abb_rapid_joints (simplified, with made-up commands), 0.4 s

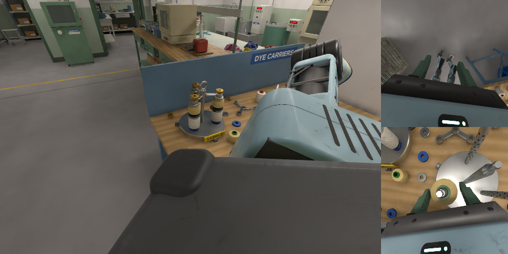R joints 34 105 -131 46 -117 -69 76, 1 -888 155, 46 -20 -87, -42 -91 -1, 70. L joints 125 56 -81 120 -73 104 -96, 398 253 317, 0 1 -100, 31 -95 -1, 64. Torso joints 450. Base. Head -66 38. Camera 123 -79 578, 32 -72 -61, -91 -41 0
T_ROB_R: MoveAbsJ [34.2,105.0,-131.5,45.8,-117.1,-68.5,76.0], v10, fine, tool0;
T_ROB_R: g_MoveTo 69.7;
T_ROB_L: MoveAbsJ [125.5,56.0,-81.0,119.6,-72.7,104.1,-95.8], v10, fine, tool0;
T_ROB_L: g_MoveTo 63.6;
Set_torso [450.3];
Set_base [0.0,0.0,0.0];
Set_head [-65.9,37.8];

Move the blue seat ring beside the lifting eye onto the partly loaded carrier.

T_ROB_R: MoveAbsJ [38.7,109.2,-139.9,52.3,-114.3,-74.1,65.3], v150, fine, tool0;
T_ROB_R: g_MoveTo 72.7;
